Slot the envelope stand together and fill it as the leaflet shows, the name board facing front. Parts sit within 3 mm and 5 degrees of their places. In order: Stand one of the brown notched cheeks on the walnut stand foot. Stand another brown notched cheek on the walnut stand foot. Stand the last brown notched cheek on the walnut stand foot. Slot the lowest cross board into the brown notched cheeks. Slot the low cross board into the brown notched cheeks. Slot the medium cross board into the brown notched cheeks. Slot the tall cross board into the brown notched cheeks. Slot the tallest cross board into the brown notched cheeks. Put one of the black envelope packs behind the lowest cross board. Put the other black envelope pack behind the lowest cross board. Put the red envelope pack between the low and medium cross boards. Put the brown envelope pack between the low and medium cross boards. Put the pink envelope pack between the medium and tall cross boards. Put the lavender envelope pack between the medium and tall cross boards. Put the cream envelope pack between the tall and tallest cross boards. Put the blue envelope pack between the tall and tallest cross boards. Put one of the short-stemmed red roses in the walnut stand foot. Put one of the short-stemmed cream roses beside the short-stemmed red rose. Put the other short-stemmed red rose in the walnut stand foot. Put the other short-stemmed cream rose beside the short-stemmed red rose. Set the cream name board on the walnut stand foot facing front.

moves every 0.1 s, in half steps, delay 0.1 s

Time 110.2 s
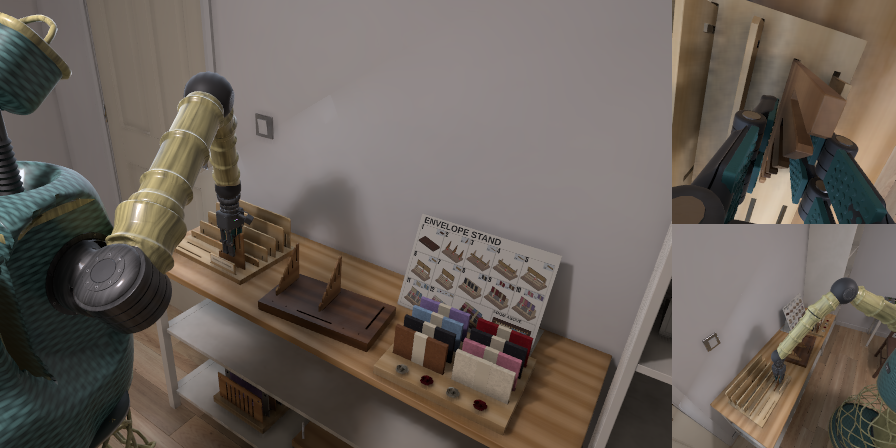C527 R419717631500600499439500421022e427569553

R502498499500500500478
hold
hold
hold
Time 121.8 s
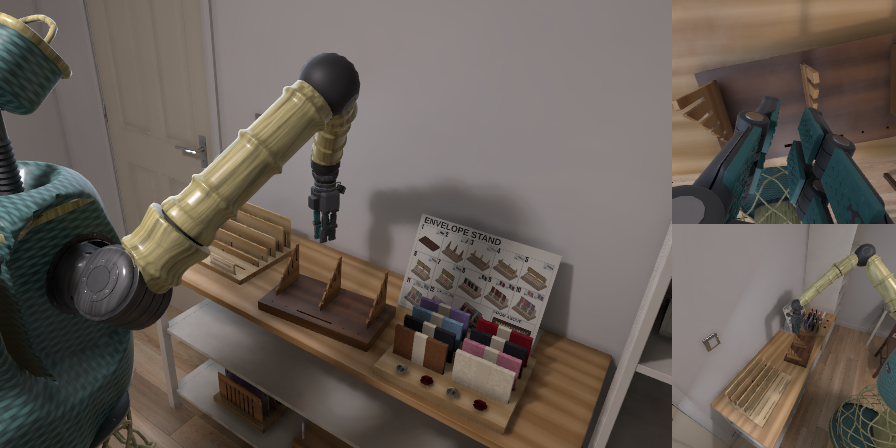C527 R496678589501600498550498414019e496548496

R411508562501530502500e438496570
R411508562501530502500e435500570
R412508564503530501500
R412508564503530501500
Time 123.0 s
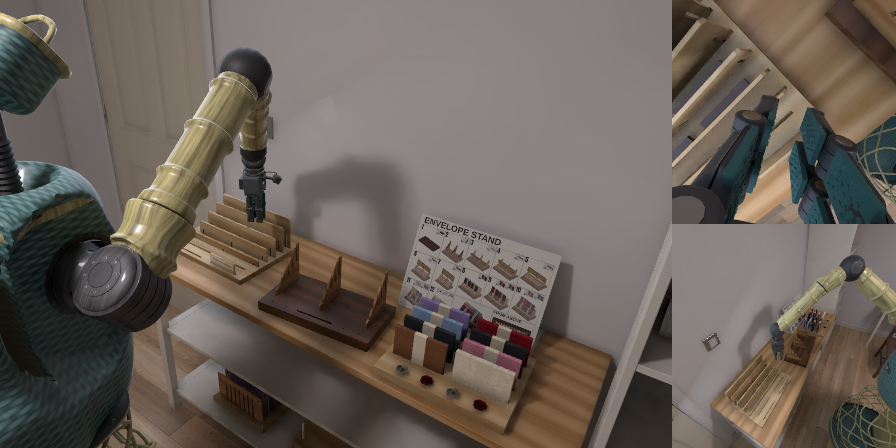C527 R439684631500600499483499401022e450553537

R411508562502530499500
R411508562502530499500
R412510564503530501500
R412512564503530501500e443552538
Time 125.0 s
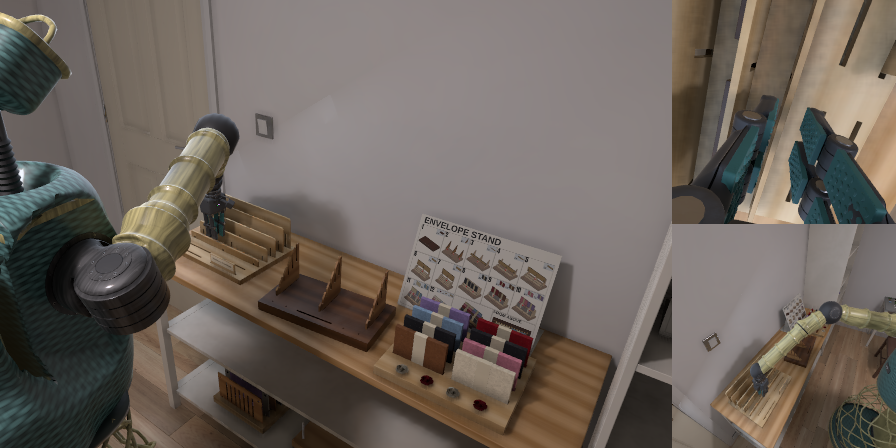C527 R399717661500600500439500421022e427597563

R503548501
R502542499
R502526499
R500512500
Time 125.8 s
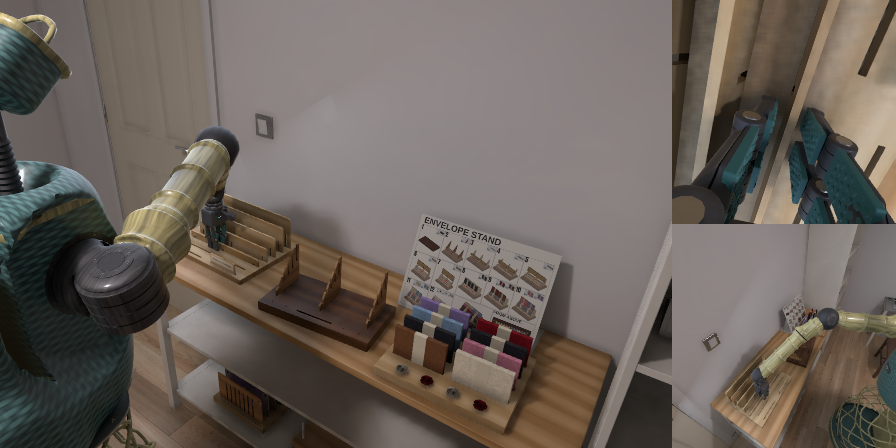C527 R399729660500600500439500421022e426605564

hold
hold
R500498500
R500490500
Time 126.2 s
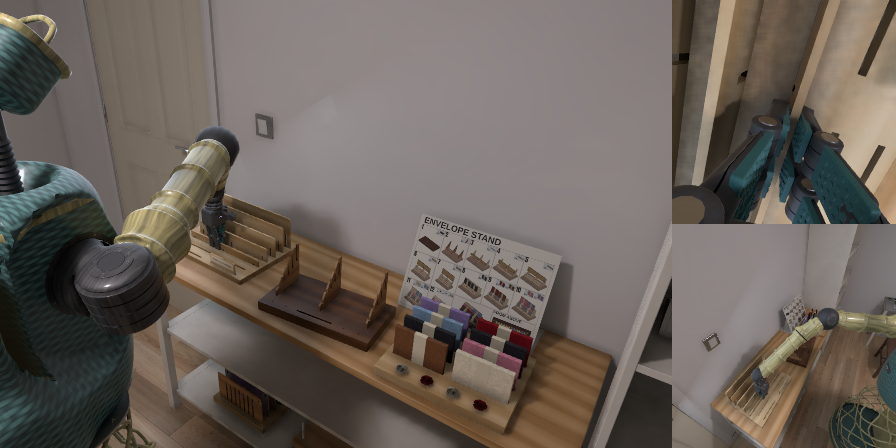C527 R399729660500600500439500421005e426605564

R500478500
R500464500
R499456498
R499462498
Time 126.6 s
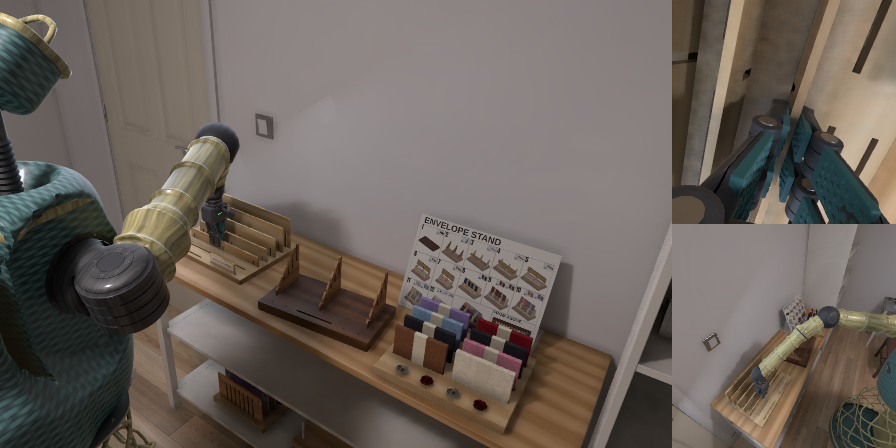C527 R399724661500600500439500421005e427602564

R500472500
R500486500
hold
hold
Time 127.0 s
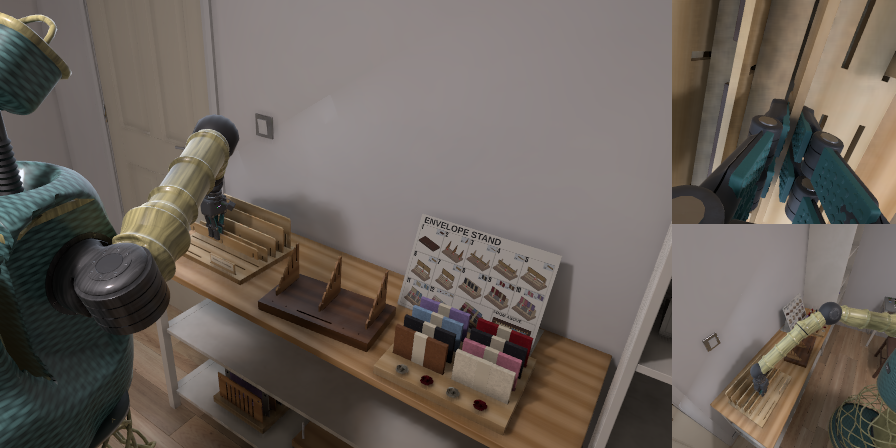C527 R399718660500600500439500421005e427597563

R500482500
R502460499
R502428499
R502408495e512440480
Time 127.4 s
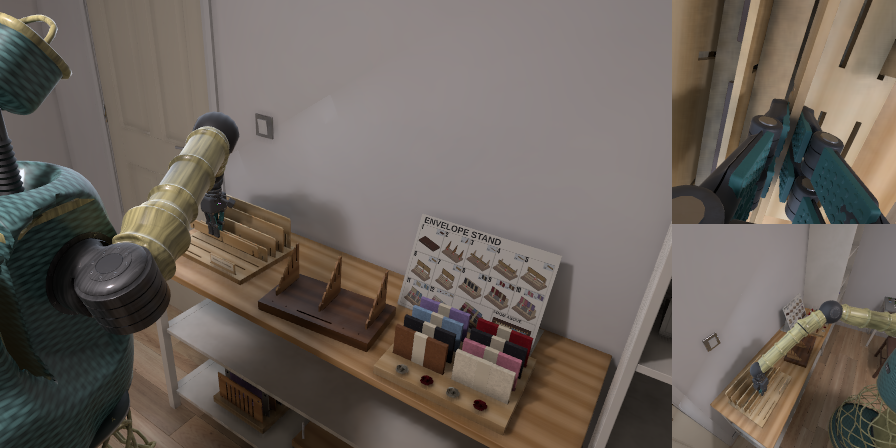C527 R399714661500600500439500421005e427594562

R516400484e524428473
R535412465e537420464
R557438446498498501500e552420458
R571464429497496499500e562430455
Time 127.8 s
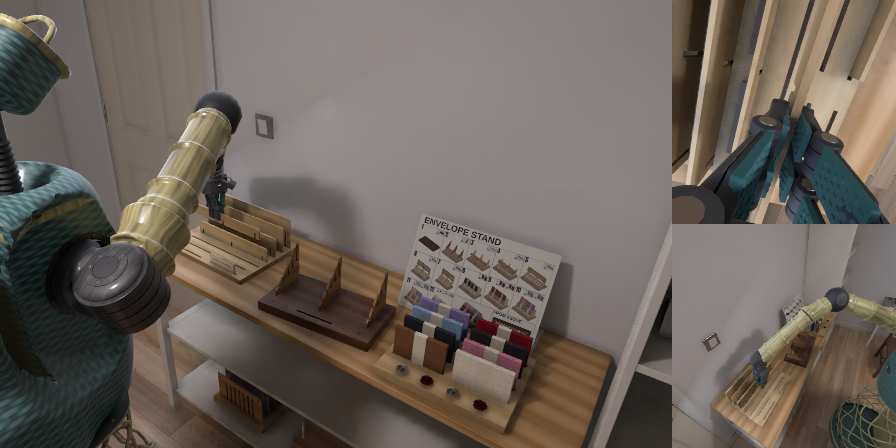C527 R403695657500600501439500421005e432579556

R579482423
R579490420498498501500
R579490420498496501500
R579490420
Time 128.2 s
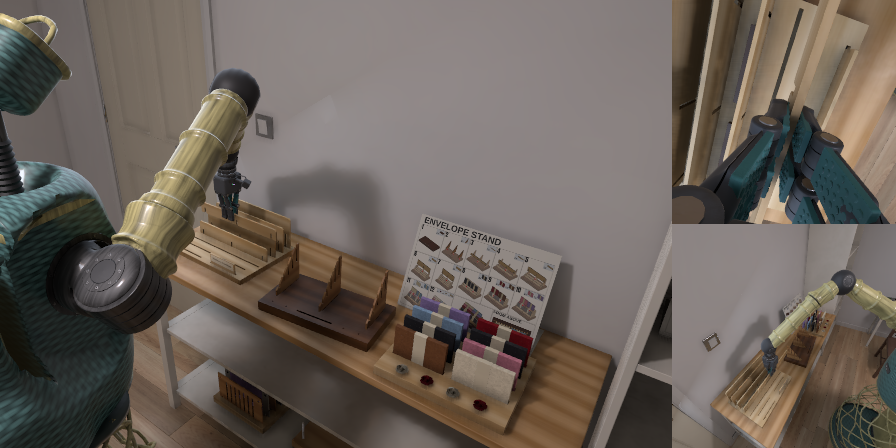C527 R418690641500600500441500419005e445564546

R579490420497496499500
R578490421
R580488422497498499500e562464443
R579488423497496499500e561468441
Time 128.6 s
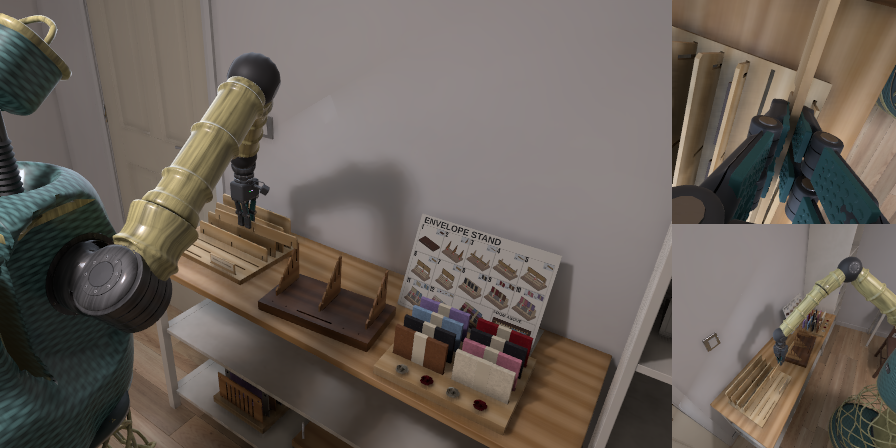C527 R435688624500600500443500418005e458554534

R579490420e558470439
R578490421499498498500e555470438
R578490421499498498500e554472436
R579488423497496499500
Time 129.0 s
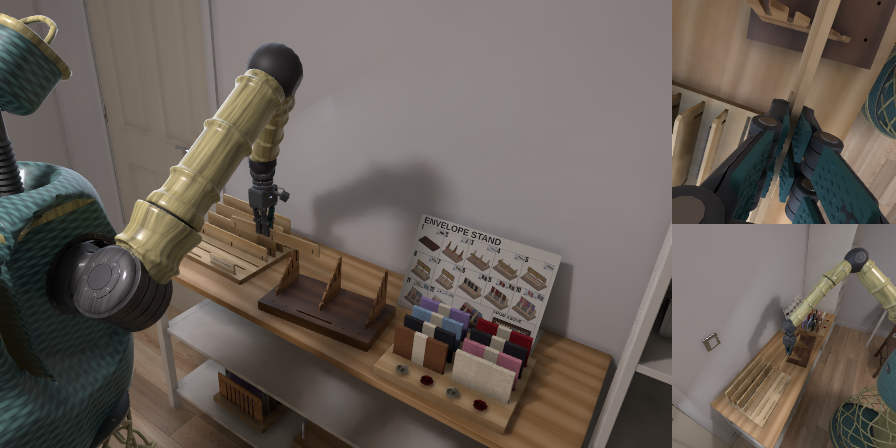C527 R452685607500600500445500417005e471547521

R579490423497496499500
R579490423
R578490421499498498500
R578490421499496498500
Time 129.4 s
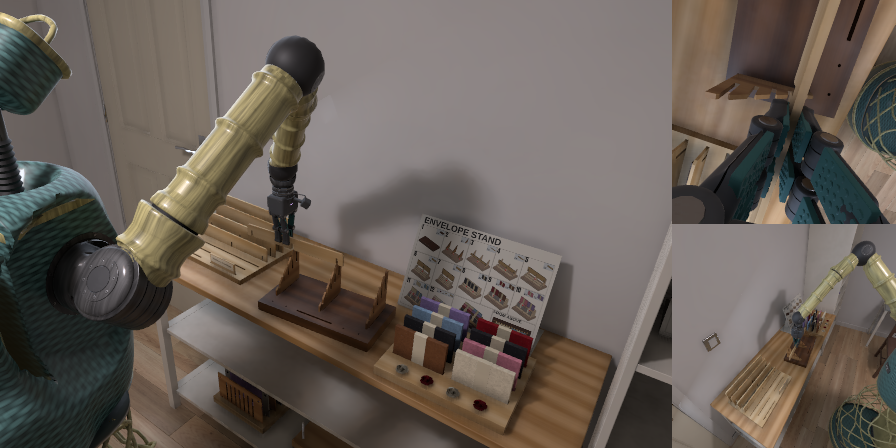C527 R469684590500600499447499415005e482542506

R575496425
R570510432497498499500e546504438
R552532449497498499500e539518467
R534552470e523524501
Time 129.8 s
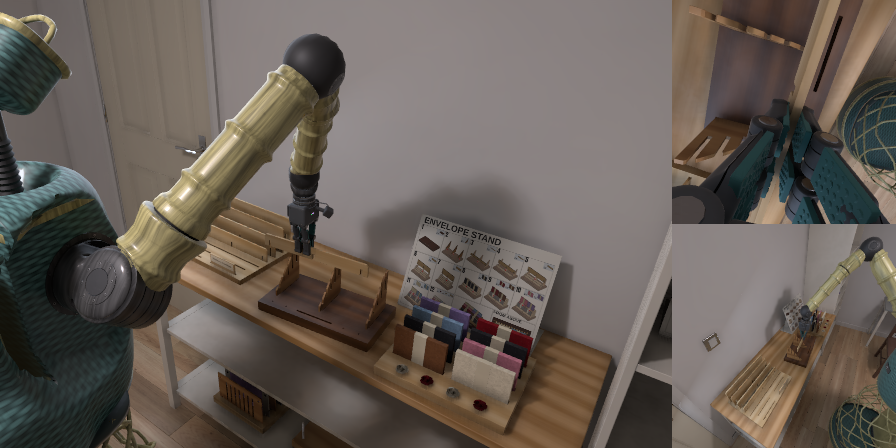C527 R484683574500600499449499414005e492540491

R514566488500498500500e511528528
R503572496e504532541
R499570498e500534546
R499566498e501534543
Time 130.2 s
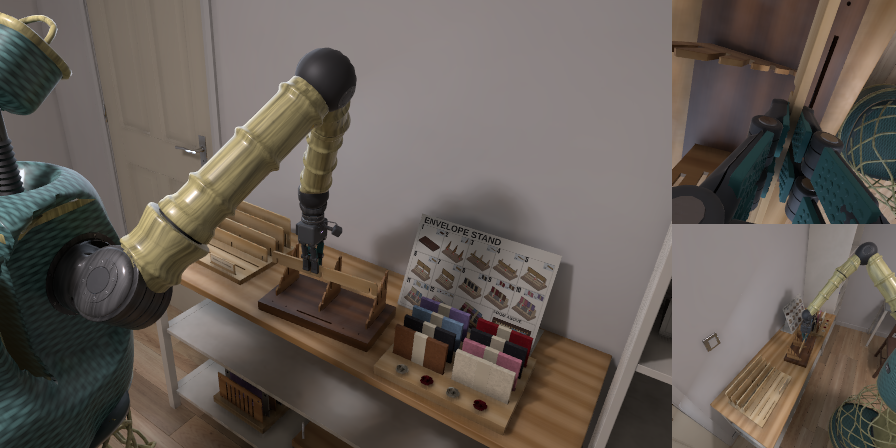C527 R489697569500600498450498414005e496547494

R500552500e500526534
R500534500e498518522
R500514500e499508510
Re499502503
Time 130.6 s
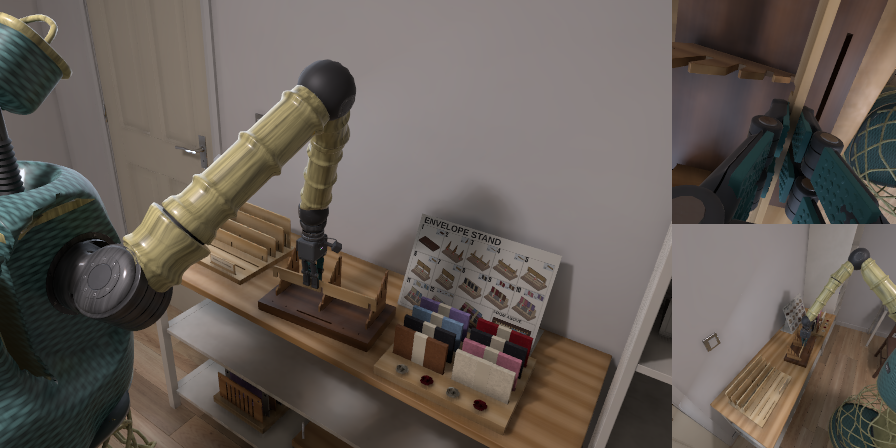C527 R489708569500600499450499414005e496553501

hold
hold
R498510501
R497520499
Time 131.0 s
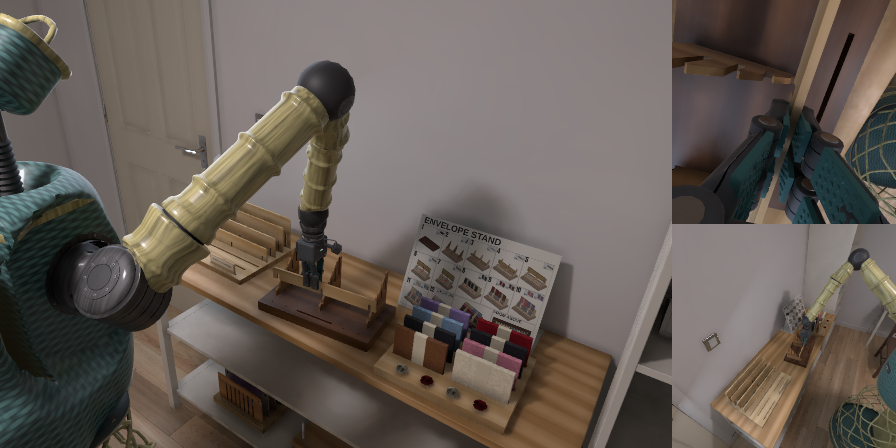C527 R489709569500600499450499414005e496553502

R500524500
R500522500
R498524501
R497526499
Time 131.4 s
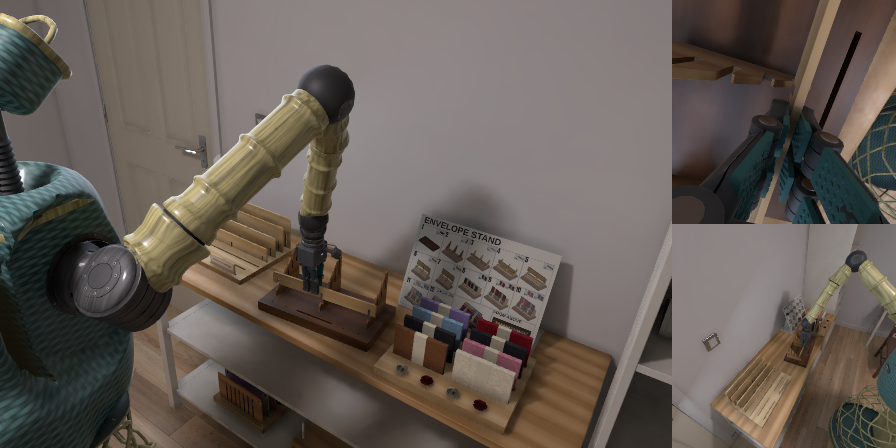C527 R489714569500600499450499414005e496556505

R499526498
R500522500
R500512500
hold
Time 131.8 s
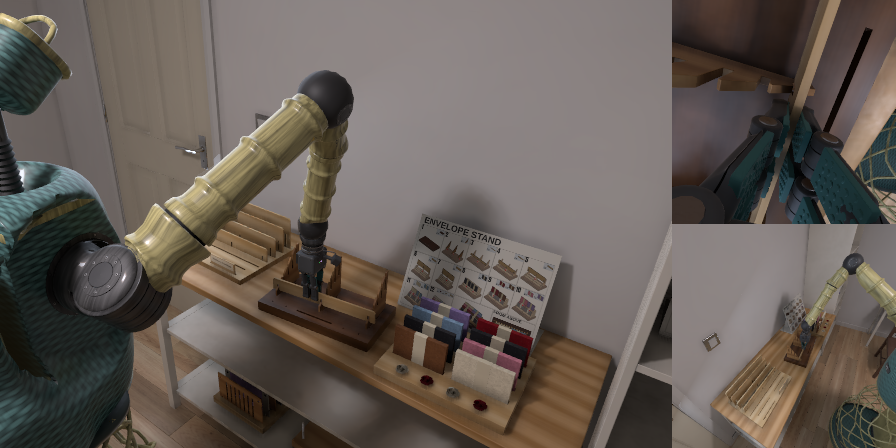C527 R489719569500600499450499414005e496559508

hold
R499508498
R499516498
R500518500
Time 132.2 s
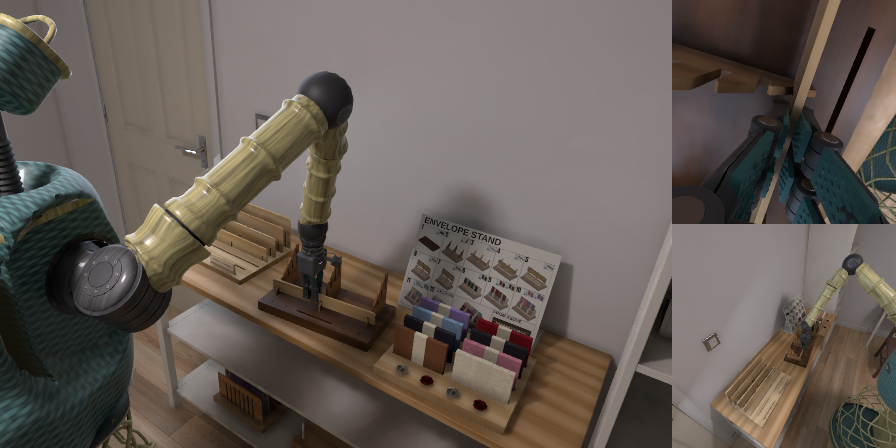C527 R489720569500600499450499414005e496560509

R500514500
R497510499
hold
hold
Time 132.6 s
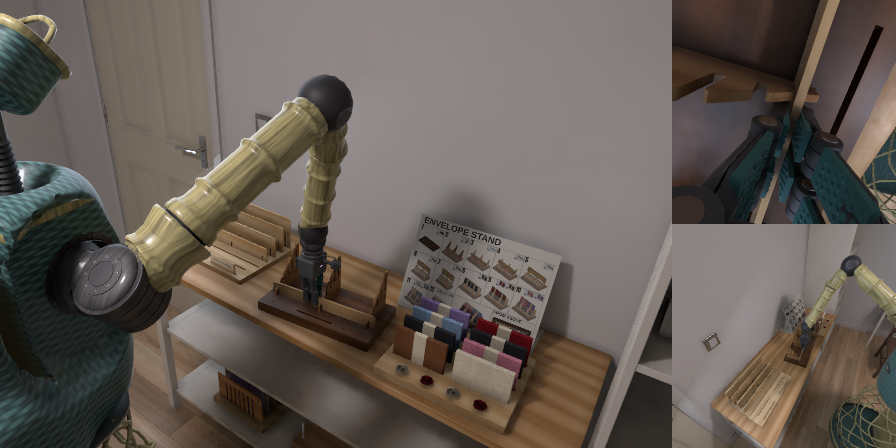C527 R489723569500600499450499414005e496561511

R500506500498500501510
hold
hold
hold
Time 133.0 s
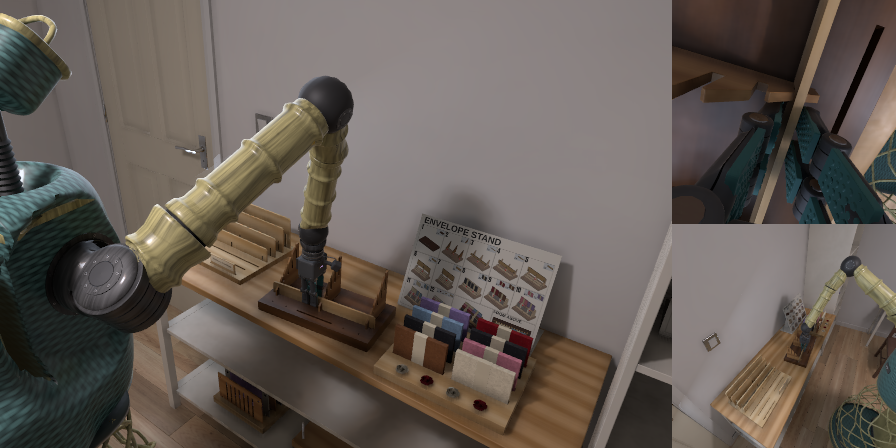C527 R489724569500600499450498414016e496562511

R497498499
hold
hold
R500496500
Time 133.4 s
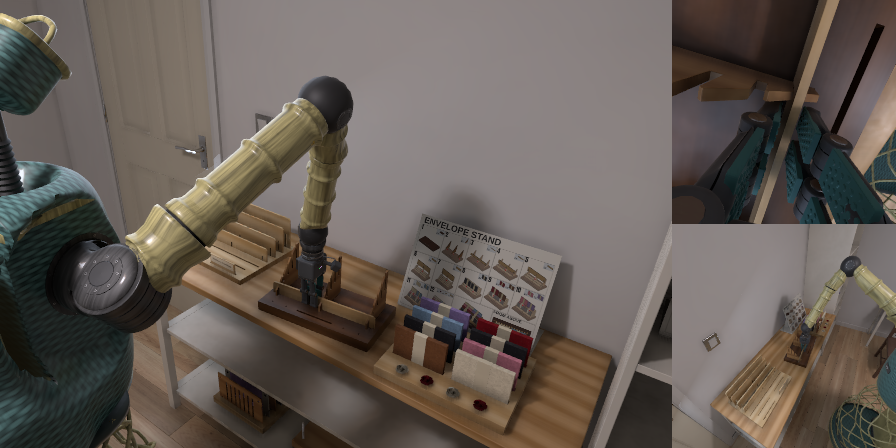C527 R489724569500600499450499414016e496562511

R500482500e506490485
R500462500e506478474
R500432500e502460458
R498406501e501446443
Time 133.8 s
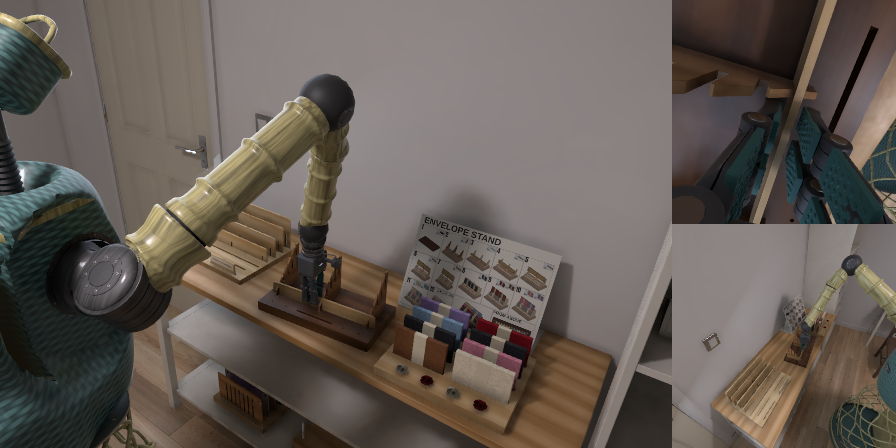C527 R489720569500600499450499414016e497560508

R497392499e498442435
R496392505e496444438
R482404521500502500500e485456460
R464422543e475468491
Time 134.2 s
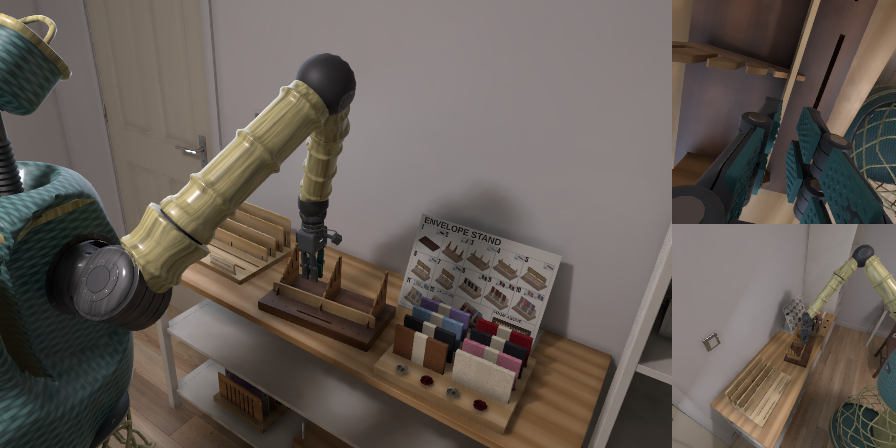C527 R489698569500600499450499413016e496547495

R444458565e465490533
R431492579498502501503e459508566
R427516583498504501503e456520581
R430518584500504500500e455524580
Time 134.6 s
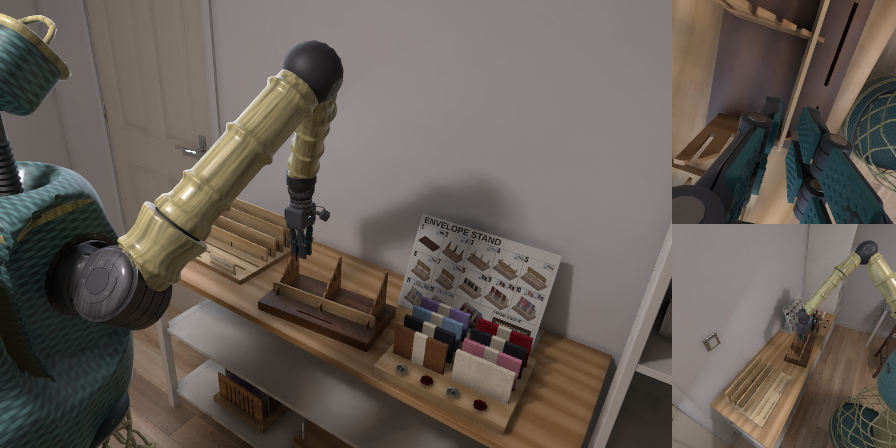C527 R478688582500600499449499414016e489544500

R429518582502504499500e454526575
R426518581
R427518583503502501500
R430518584503502501500
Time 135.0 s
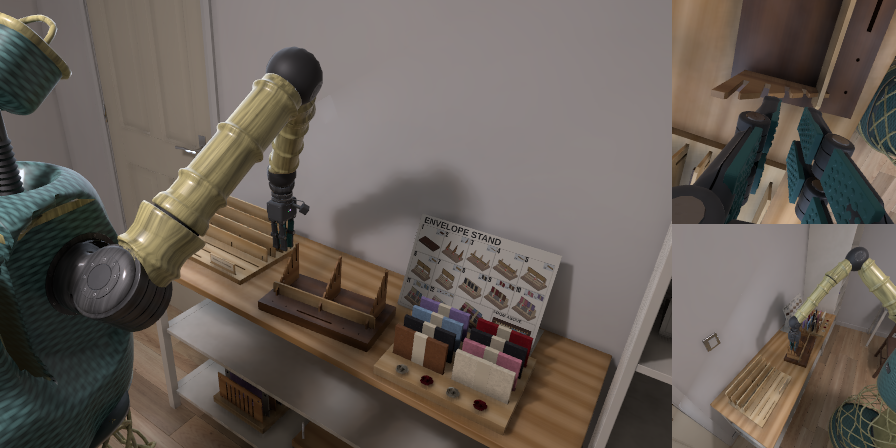C527 R463692600500600498446499416019e479550517

R429518582501504502500
R429518582500504500500
R427518583502504499500
R427518583502502499503
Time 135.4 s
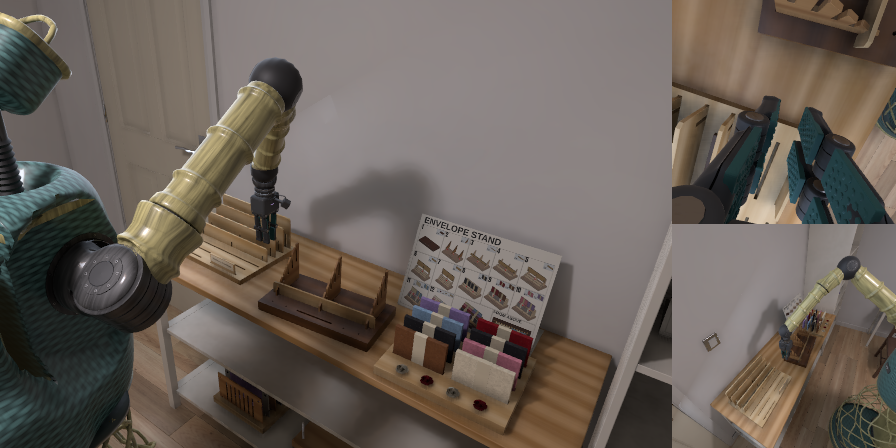C527 R448695618500600498444498417019e467558532

R427516583503502501500
R431516581503504501500e449552553
R431518581e448556551
R429518582502502499500e441560551
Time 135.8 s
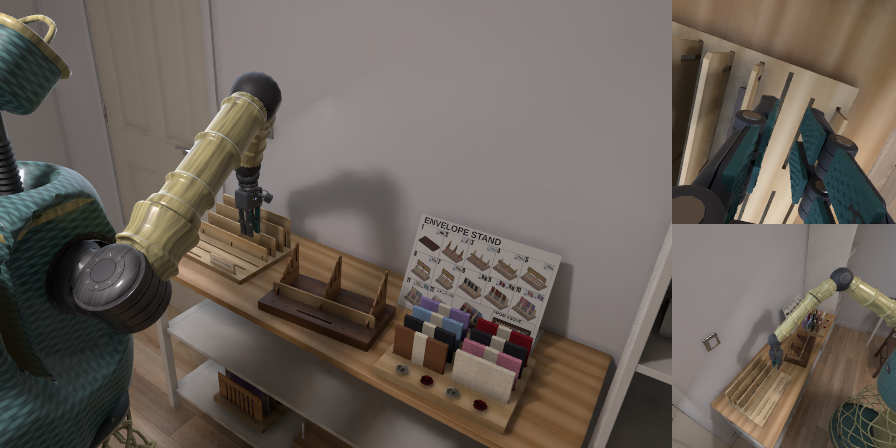C527 R433699635500600498442499418022e455568544

R429518582502502499500
R429518582503504501500
R429516582503504501500
R432518580
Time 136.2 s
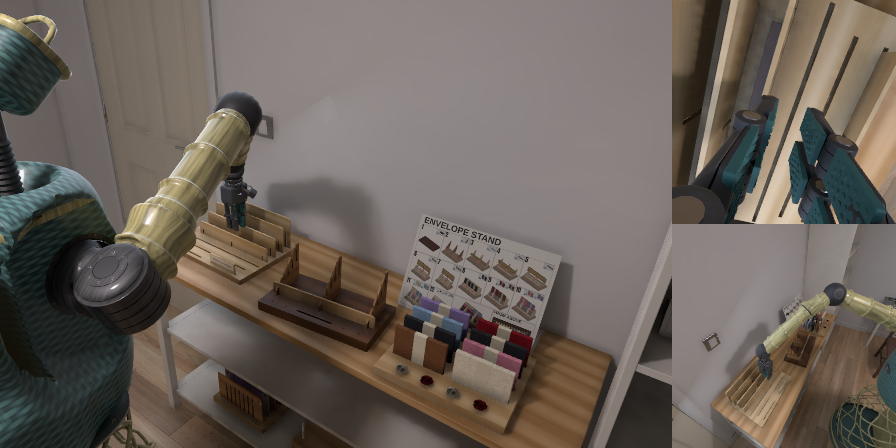C527 R418703653500600498441499420022e442582555

R439524572502502499500
R451528556
R473530533504502498500
R493526513
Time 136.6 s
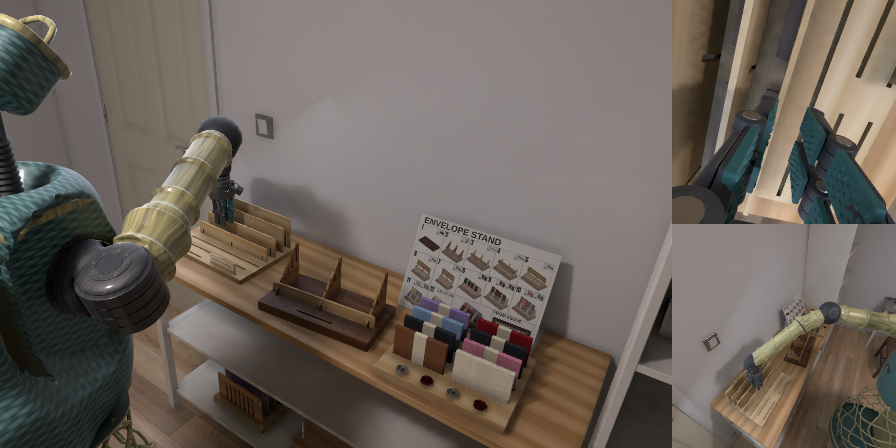C527 R404708669500600498439498421022e428600563

R501514502
hold
R500500500
hold
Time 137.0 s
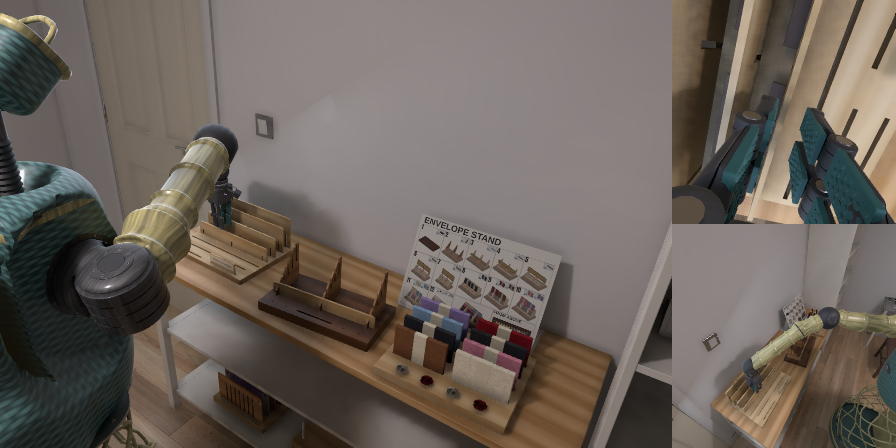C527 R403711670500600499439500421022e426603564

hold
hold
R502500499
hold
R502500499
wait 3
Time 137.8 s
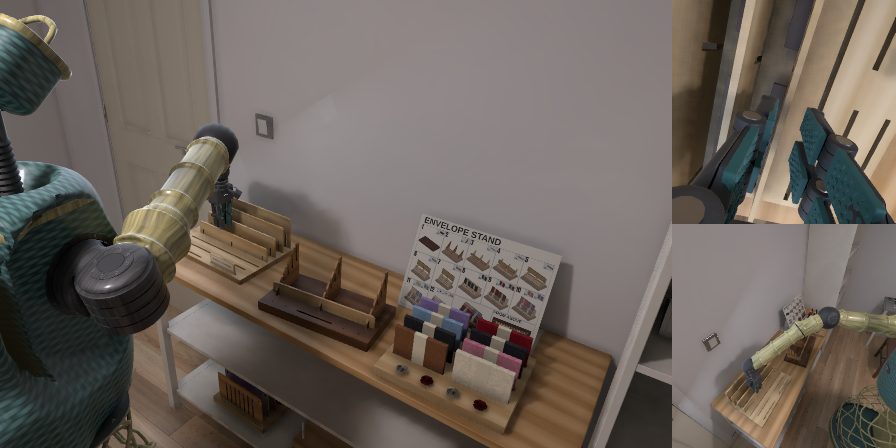C527 R404711670501600500439500421022e426603564

R500512500
R499528498499500503500
R497542499
R498546501
R499538498
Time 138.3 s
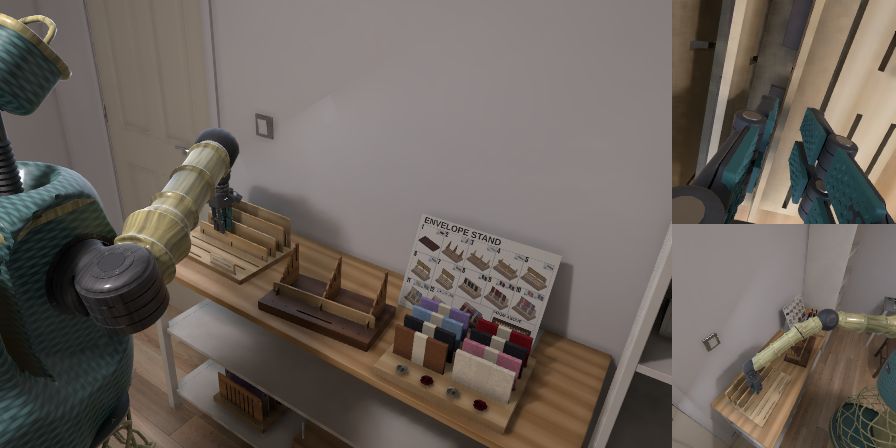C527 R404717670499600499439499421022e426607565

R499526498
R500512500
hold
hold
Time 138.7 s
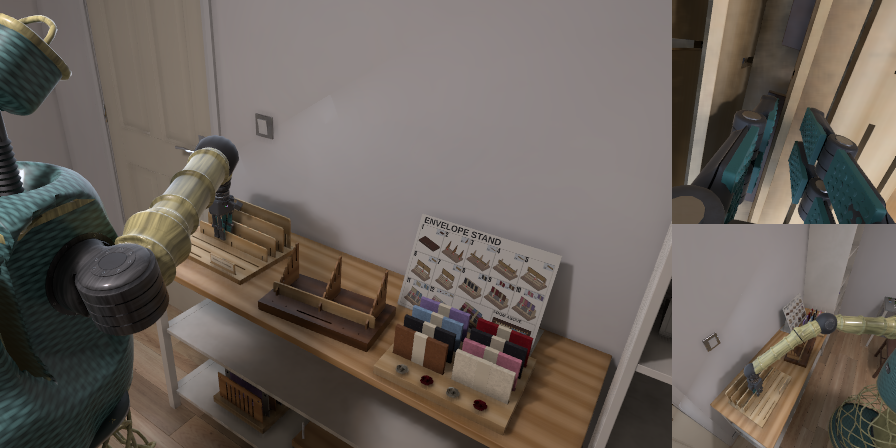C527 R404723670499600499439499421022e425612565

R500498500500500500478
hold
hold
hold
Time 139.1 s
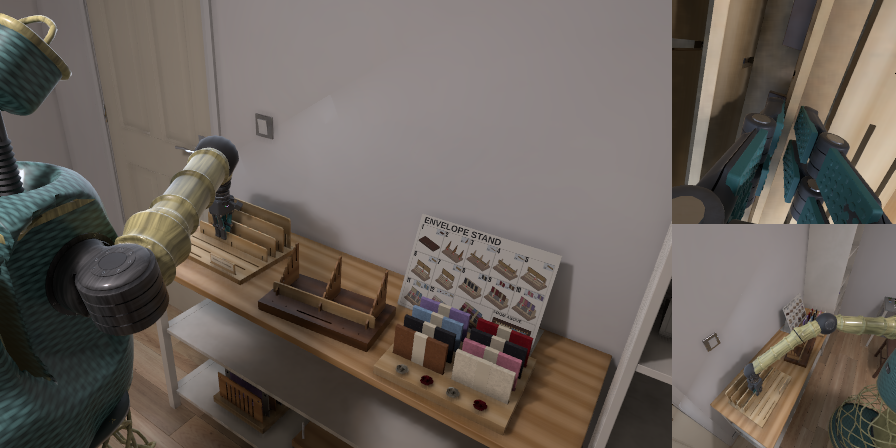C527 R404723670499600499439499421006e425612565

R500498500
R500490500
R500478500
R499462498e507474496
R499456498e509472495
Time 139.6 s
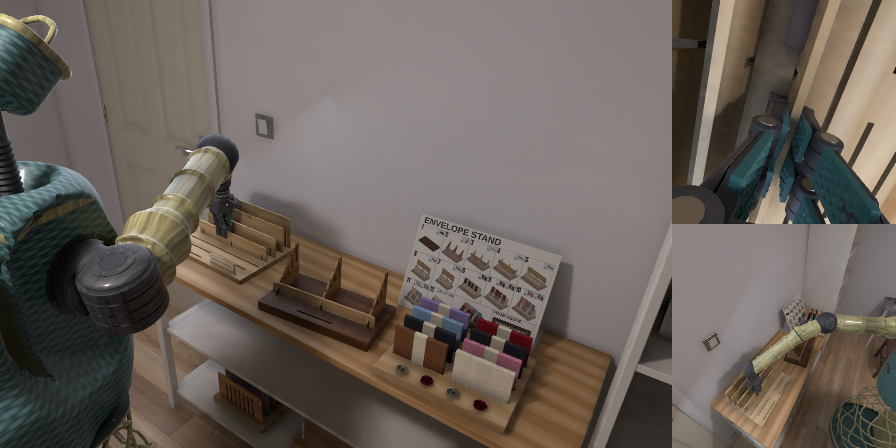C527 R404721670499600499439499421006e426610565

R500460500
R500472500
R500484500
hold
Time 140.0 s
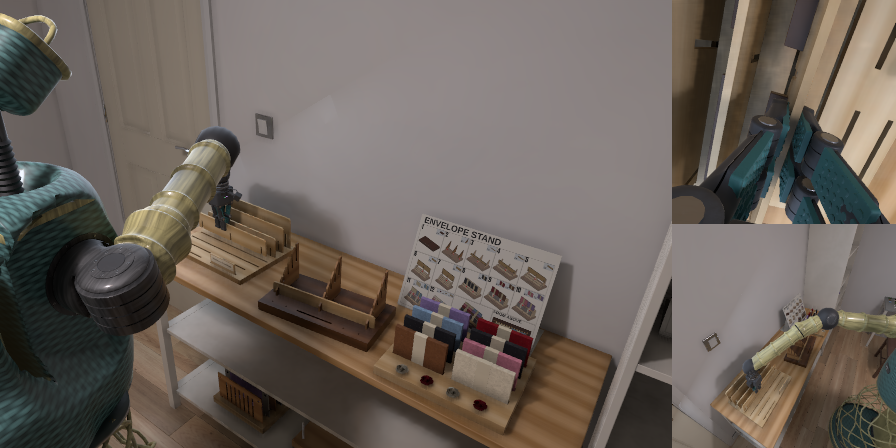C527 R403713670499600499439499421006e427605564

hold
hold
R500482500
R500460500
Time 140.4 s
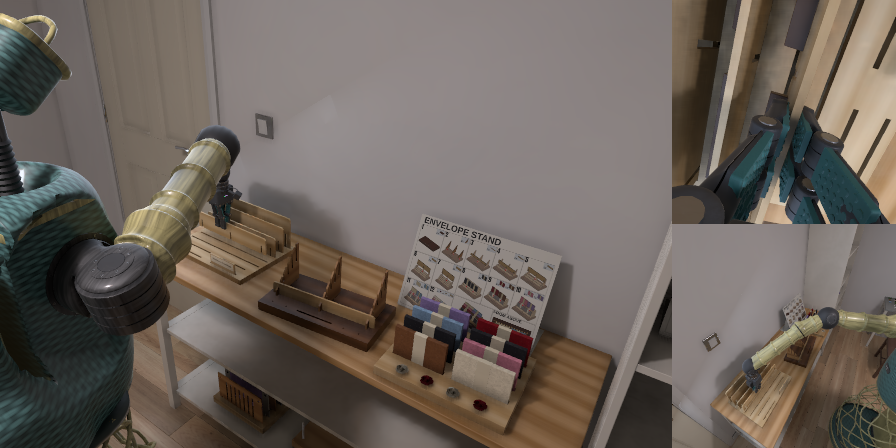C527 R403712670499600499439499421006e427604564

R502426499
R504406495
R518398483499498498500
R533410464
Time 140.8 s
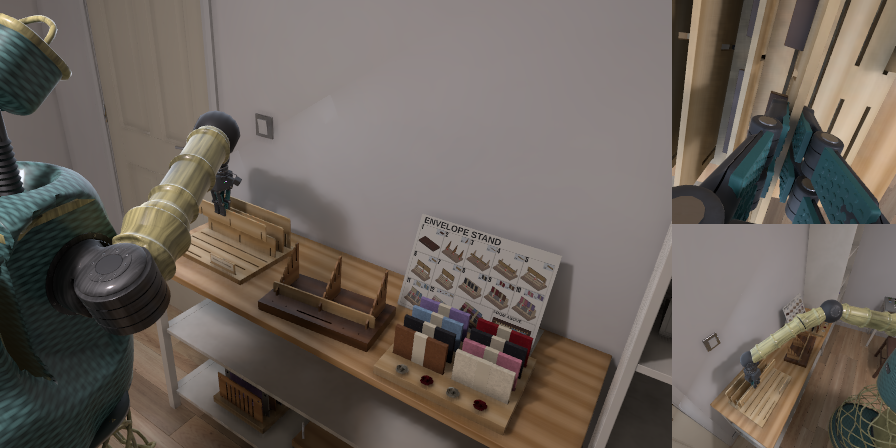C527 R404696670499600500439499421006e428595562

R552434444498498501500e559412458
R567460427498498501500e574418453
R577478419498496501500
R577482419
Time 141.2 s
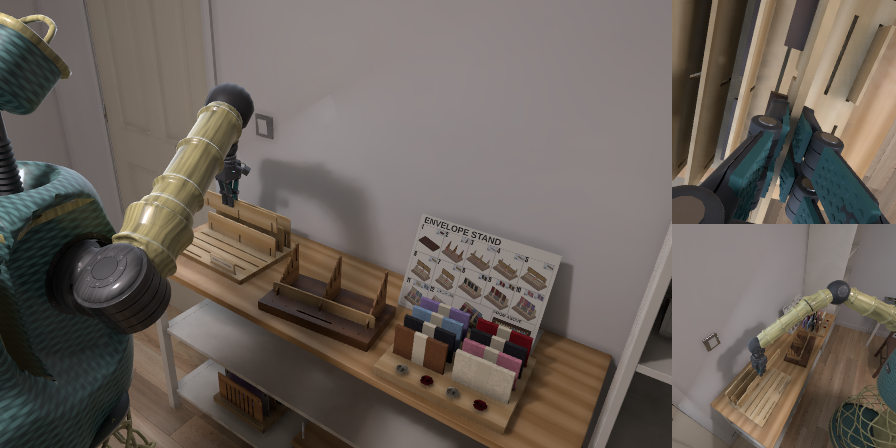C527 R416684657500600500440500420006e439575553

R576482418497498499500
R576482418497496499500
R577484419
R578484418497498499500
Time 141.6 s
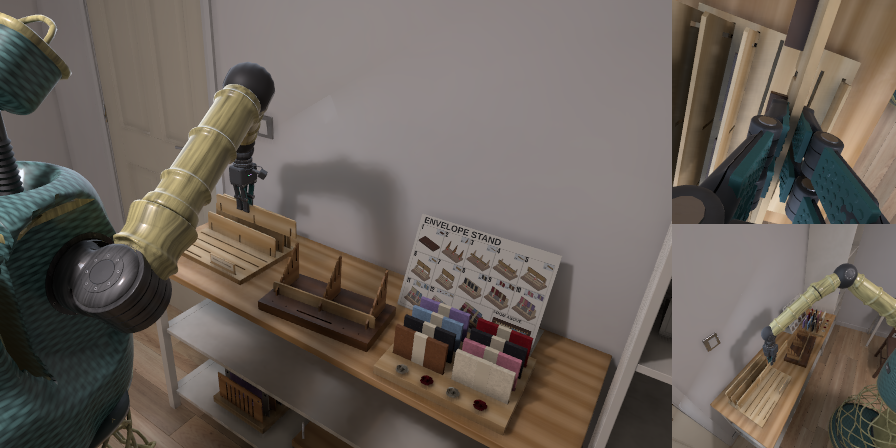C527 R432680639499600500443499418006e453561541

R578484418497498499500e564460438
R576484418497496499500
R576484418
R576484418497496499500
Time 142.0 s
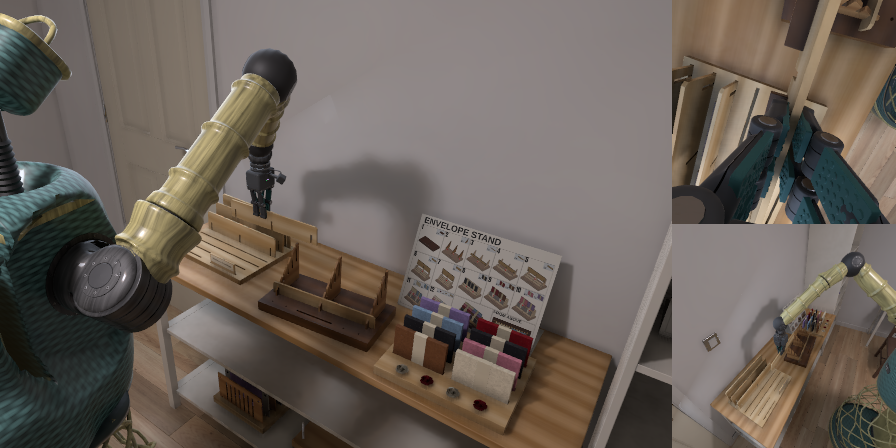C527 R448677622499600499444499417006e466552528

R575482420
R577484419499498498500
R577484419499496498500e557476425
R577484419e560482422
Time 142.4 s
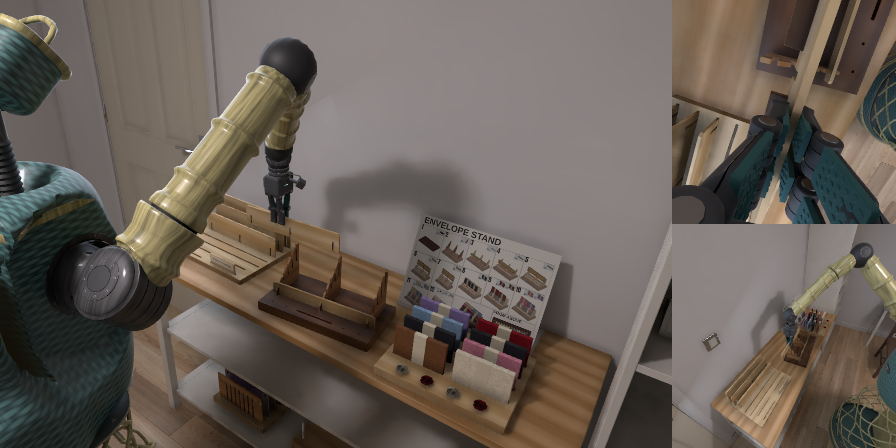C527 R464674604500600499446499416006e477544513

R577482419498498501500e553482421
R576486418498498501500e545484420
R573492421497496499500e543490424
R568504429e540498435
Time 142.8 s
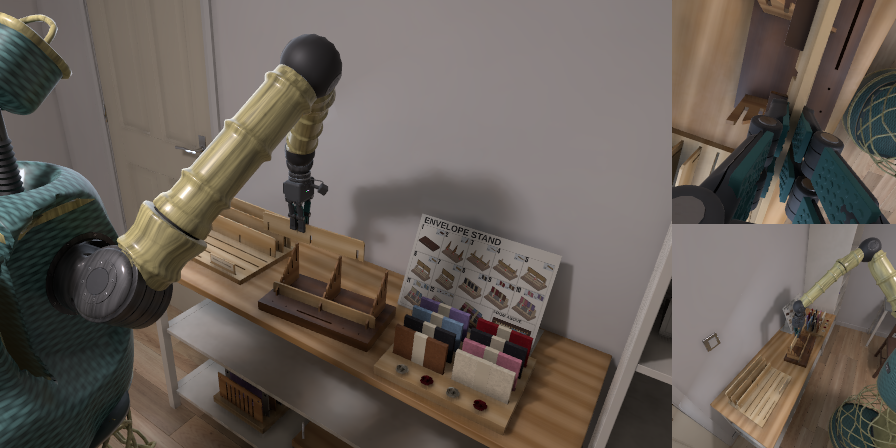C527 R481671587499600499448499414006e489540495

R553528446
R534550466499498498500
R516566484
R504570495
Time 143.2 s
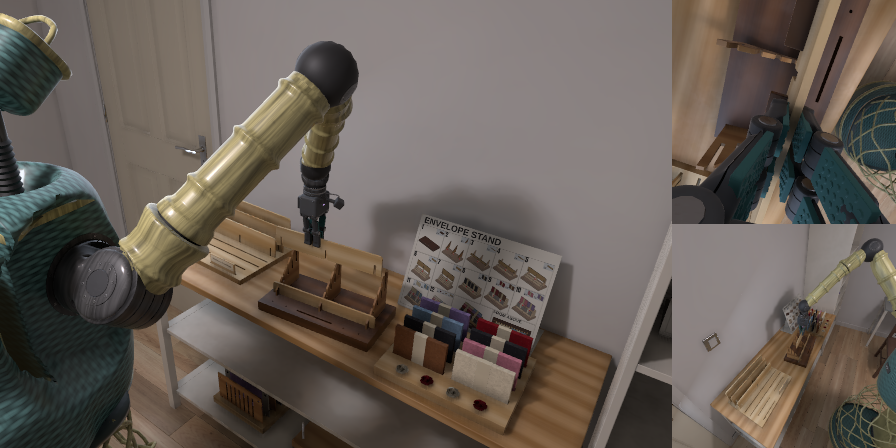C527 R490679576500600498450498413006e496542486

R499570498
R499566498
R499552498
R498534501
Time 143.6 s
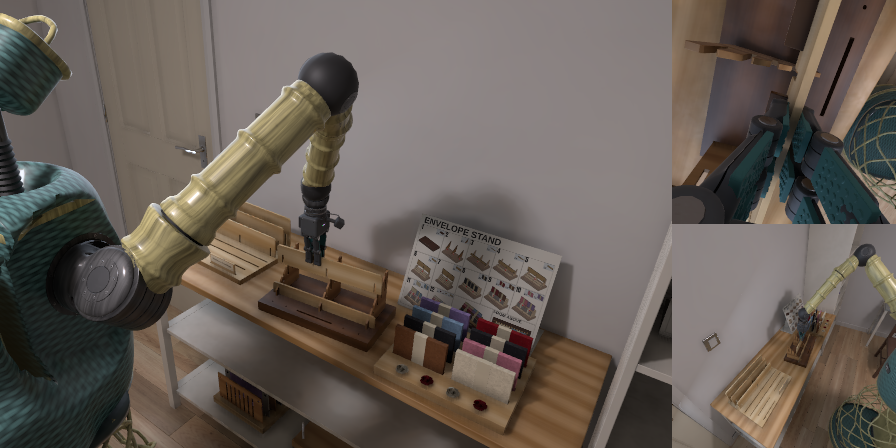C527 R491693576500600498450498413006e497548494

R498514501
R499502498500500500500
hold
hold
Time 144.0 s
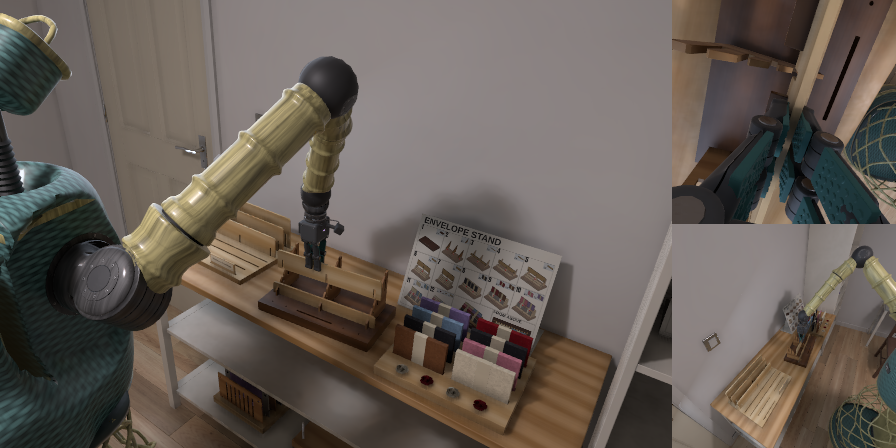C527 R491697576500600498450498414006e497550497

hold
hold
R496498502
hold
hold
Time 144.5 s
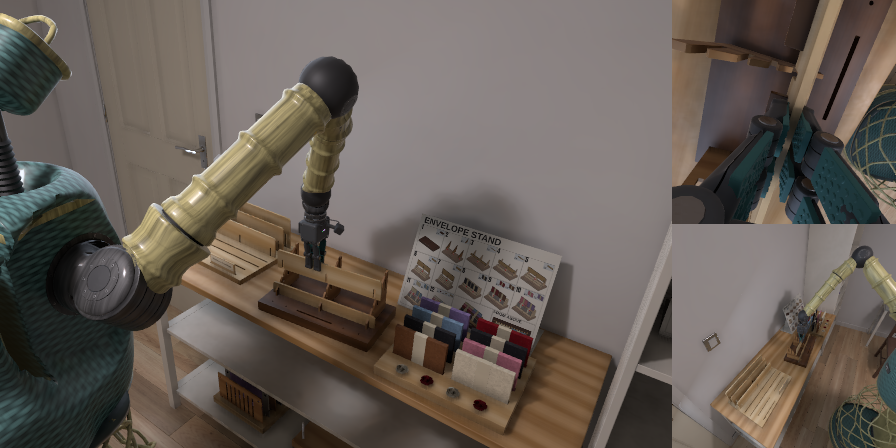C527 R491697576500600498450498413006e497550497

hold
R497508499
R497518499e507514508
R497524499e508516510
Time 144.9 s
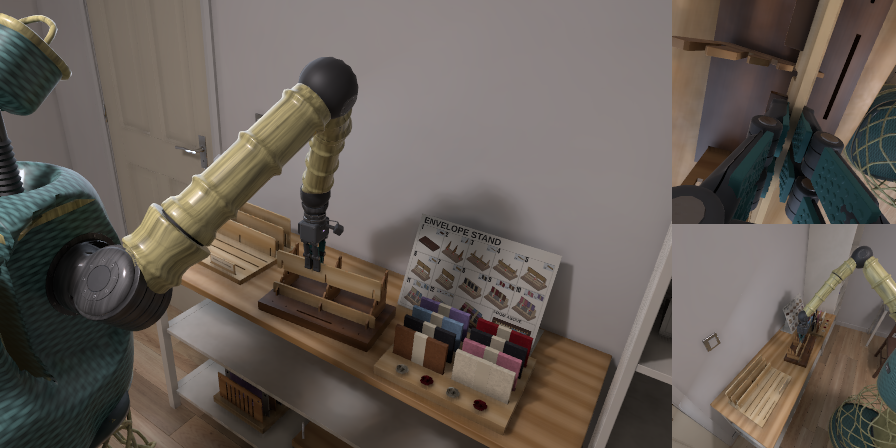C527 R490698576500600498450498414006e497550497

R500524500e504514511
R500522500e500512513
R497522499e499512514
R497528499e499514519
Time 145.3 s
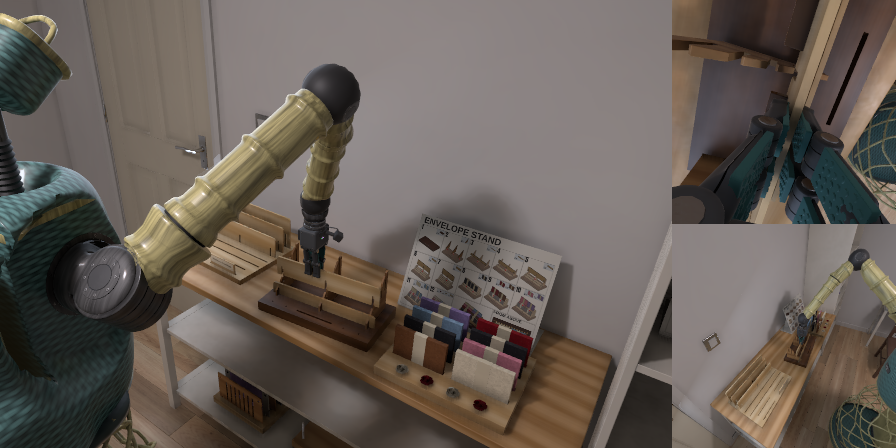C527 R490703576500600498450498414006e499554499

R500532500e500518521
R500530500e501516518
R500522500e499514514
R498510501e498506508
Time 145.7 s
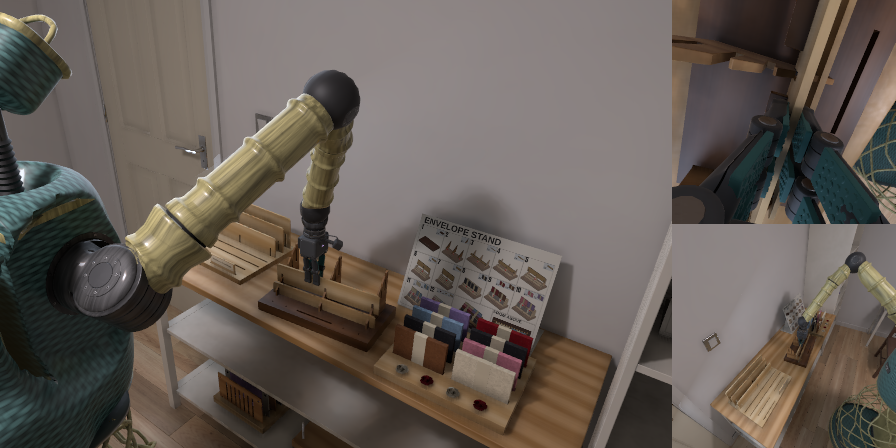C527 R490710576500600498450498414006e499557503

Re499502503
hold
hold
R500514500
